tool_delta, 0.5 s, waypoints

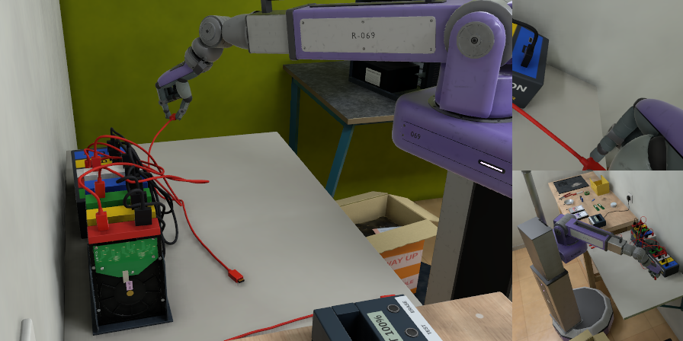R -183 481 1305, 2 100 8, -97 0 26, 0, tips 15 39 121, 16 64 122, 7 33 70, -8 28 65, -17 31 56. Base. Camera 604, 1 43 90, 100 -2 0

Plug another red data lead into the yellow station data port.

R449471591497499472500t502511495i502489497m500500500r500500498l501500501 B500500500
